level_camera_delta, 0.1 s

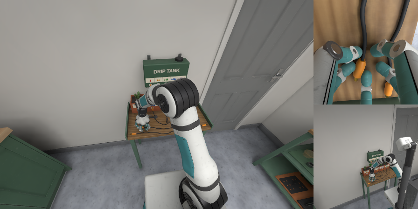R -109 715 491, -5 100 -5, -75 -7 -65, 32, tips 0 -23 147, 24 -8 146, 14 20 147, -14 21 147, -23 -8 147. Base. Camera 732, 0 68 73, 100 0 0

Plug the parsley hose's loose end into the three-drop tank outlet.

R500504499501499500492t500505500i496502500m497496500r502496500l500501500 B500500500
